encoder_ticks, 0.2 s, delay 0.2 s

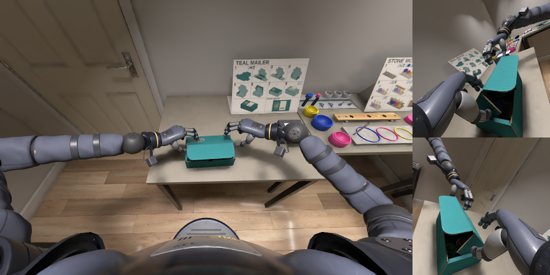R joints 20 49 -29 115 90 -45 -29, 471 -113 138, 11 49 -86, 49 72 48, 53, tips 15 13 124, 23 81 125, 6 81 125, -10 40 66, -22 39 59. L joints 78 58 -110 119 -17 -5 97, 460 68 114, 15 -49 -86, -54 68 -49, 54, tips 15 -13 124, 23 -82 125, 7 -81 125, -10 -40 66, -22 -39 59. Torso joints 701. Base. Head 0 53. Camera 124 0 605, 61 0 -80, 0 -100 0
2270,2607,1723,3358,3068,1540,1723,53,15,13,124,23,81,125,6,81,125,-10,40,66,-22,39,59,2933,2709,799,3397,1857,1996,3157,54,15,-13,124,23,-82,125,7,-81,125,-10,-40,66,-22,-39,59,701,0,0,2048,2048,2648

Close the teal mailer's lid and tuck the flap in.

2309,2632,1712,3499,2766,1474,2156,54,16,12,124,24,81,125,6,81,125,-10,40,65,-21,39,59,2931,2708,800,3396,1856,1996,3157,51,15,-15,124,24,-78,125,7,-81,125,-10,-40,65,-22,-40,59,701,0,0,2048,2049,2648
